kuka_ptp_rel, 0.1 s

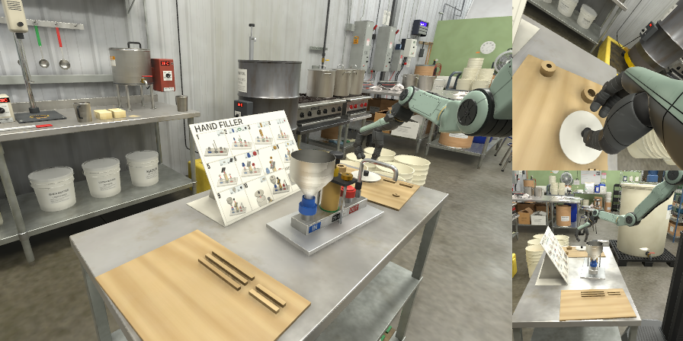R joints 41 35 59 22 -64 -37, 660 -399 101, -1 2 -100, 99 -15 -1, 36, tips 20 29 149, 31 84 150, 8 84 150, -13 48 80. Torso joints 788. Base. Camera 121 613 437, 71 -60 -36, -64 -77 3

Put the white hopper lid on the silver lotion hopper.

PTP_REL {A1 0.31, A2 0.93, A3 -3.59, A4 0.62, A5 2.43, A6 -1.11}
GRIP(35.5)
